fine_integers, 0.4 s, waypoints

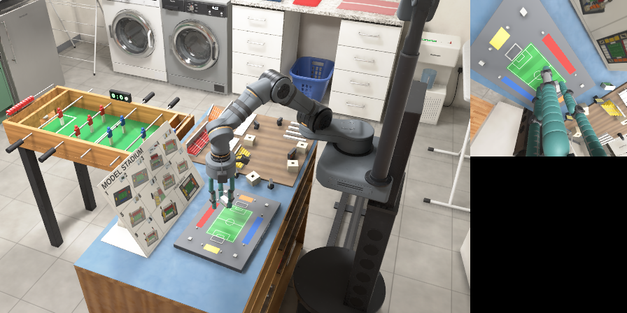R 424 405 101, 0 -1 -100, 100 -1 0, 47. Base. Camera -76 1466 1173, 31 -74 -60, -92 -40 1
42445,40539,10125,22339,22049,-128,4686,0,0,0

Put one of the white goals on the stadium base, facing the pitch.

40033,49819,7681,17667,26048,-42,3729,0,2,1
